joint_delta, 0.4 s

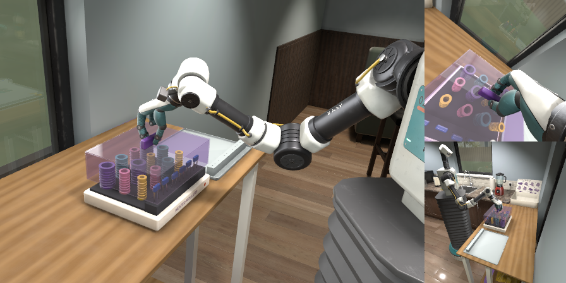R joints 23 32 101 11 -90 33, 512 -454 173, 3 -2 -100, 83 -55 4, 11, tips 15 33 124, 23 59 125, 6 59 125, -10 42 56, -22 42 51. Torso joints 459. Base. Camera 478 521 601, -12 -91 -40, -99 10 7

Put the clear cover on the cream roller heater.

R497498498498506500489t502520492i498489496m499489495r500500500l500500500 B500500500
